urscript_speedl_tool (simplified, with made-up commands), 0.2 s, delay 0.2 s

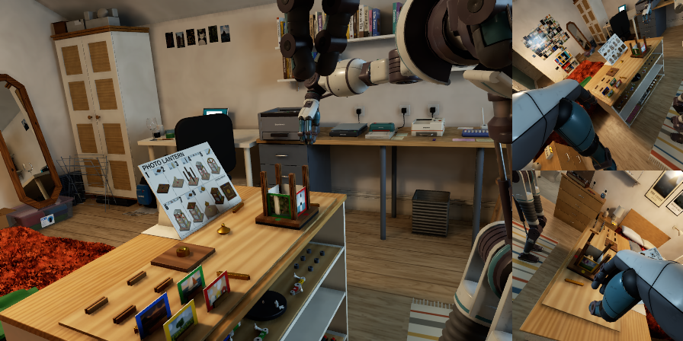R 203 315 1632, 0 100 0, -58 0 -81, 25, tips 21 35 153, 34 81 154, 9 81 154. L 95 -4 292, 0 100 0, 59 0 -81, 119, tips 22 14 152, 30 -130 154, 6 -130 154. Base. Camera 568, -2 25 97, 100 8 0

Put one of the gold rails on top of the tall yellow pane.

right: speedl(in_tool([0.056, 0.118, 0.161, 0.00, -0.01, -0.25]), a=5)
right: rq_move(201)
right: set_thumb([0.000, 0.000, 0.000])
right: set_index([0.000, 0.000, 0.000])
right: set_middle([0.000, 0.000, 0.000])
left: speedl(in_tool([0.000, 0.000, 0.000, 0.00, 0.00, 0.00]), a=5)
left: rq_move(0)
left: set_thumb([0.000, 0.000, 0.000])
left: set_index([0.000, 0.000, 0.000])
left: set_middle([0.000, 0.000, 0.000])
set_base([0.000, 0.000, 0.00])
